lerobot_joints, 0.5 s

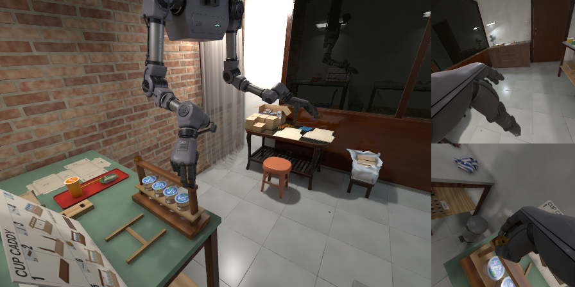R joints -10 10 87 -25 -58 70, 389 -418 1011, 2 1 -100, 56 -83 0, 21, tips 15 29 124, 22 64 125, 5 67 125, -12 42 56, -28 39 51. L joints -14 10 88 -22 -22 69, 458 353 1050, 44 -22 -87, -75 -62 -23, 96, tips 15 12 123, 26 -105 124, 5 -106 125, -16 -106 122, -40 -102 103. Torso joints 783. Base. Camera 825 -750 1380, -64 66 -40, 73 69 -3
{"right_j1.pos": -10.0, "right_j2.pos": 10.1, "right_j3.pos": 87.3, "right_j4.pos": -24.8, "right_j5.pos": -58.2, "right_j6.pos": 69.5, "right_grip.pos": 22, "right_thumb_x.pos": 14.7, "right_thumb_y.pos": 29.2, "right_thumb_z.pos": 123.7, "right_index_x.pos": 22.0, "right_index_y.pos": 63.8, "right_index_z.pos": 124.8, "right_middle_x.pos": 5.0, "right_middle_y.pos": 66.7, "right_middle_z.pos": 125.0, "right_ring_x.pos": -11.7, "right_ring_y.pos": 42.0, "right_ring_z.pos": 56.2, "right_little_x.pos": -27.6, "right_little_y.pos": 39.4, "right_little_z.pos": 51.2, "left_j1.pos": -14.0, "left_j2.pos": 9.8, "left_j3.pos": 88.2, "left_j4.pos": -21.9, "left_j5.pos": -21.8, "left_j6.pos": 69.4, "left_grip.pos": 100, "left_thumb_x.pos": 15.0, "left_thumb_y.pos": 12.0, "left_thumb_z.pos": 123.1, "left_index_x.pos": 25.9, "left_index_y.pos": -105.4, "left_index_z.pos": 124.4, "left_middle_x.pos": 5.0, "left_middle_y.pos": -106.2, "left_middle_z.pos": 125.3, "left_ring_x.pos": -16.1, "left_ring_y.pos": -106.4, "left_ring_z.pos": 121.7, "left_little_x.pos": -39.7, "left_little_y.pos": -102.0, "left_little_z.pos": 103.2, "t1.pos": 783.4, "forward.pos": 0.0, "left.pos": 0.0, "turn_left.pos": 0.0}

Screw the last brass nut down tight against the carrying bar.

{"right_j1.pos": 8.0, "right_j2.pos": 5.4, "right_j3.pos": 69.0, "right_j4.pos": -27.6, "right_j5.pos": -93.0, "right_j6.pos": 119.1, "right_grip.pos": 7, "right_thumb_x.pos": 16.8, "right_thumb_y.pos": 47.7, "right_thumb_z.pos": 117.9, "right_index_x.pos": 21.0, "right_index_y.pos": 55.6, "right_index_z.pos": 122.6, "right_middle_x.pos": 5.0, "right_middle_y.pos": 57.1, "right_middle_z.pos": 121.7, "right_ring_x.pos": -11.5, "right_ring_y.pos": 41.6, "right_ring_z.pos": 56.6, "right_little_x.pos": -27.3, "right_little_y.pos": 39.5, "right_little_z.pos": 51.1, "left_j1.pos": -14.1, "left_j2.pos": 9.8, "left_j3.pos": 88.3, "left_j4.pos": -21.8, "left_j5.pos": -21.8, "left_j6.pos": 69.3, "left_grip.pos": 100, "left_thumb_x.pos": 15.0, "left_thumb_y.pos": 11.9, "left_thumb_z.pos": 123.1, "left_index_x.pos": 25.9, "left_index_y.pos": -105.4, "left_index_z.pos": 124.4, "left_middle_x.pos": 5.0, "left_middle_y.pos": -106.2, "left_middle_z.pos": 125.3, "left_ring_x.pos": -16.1, "left_ring_y.pos": -106.3, "left_ring_z.pos": 121.7, "left_little_x.pos": -39.7, "left_little_y.pos": -102.0, "left_little_z.pos": 103.2, "t1.pos": 783.4, "forward.pos": -0.2, "left.pos": 0.0, "turn_left.pos": 0.0}
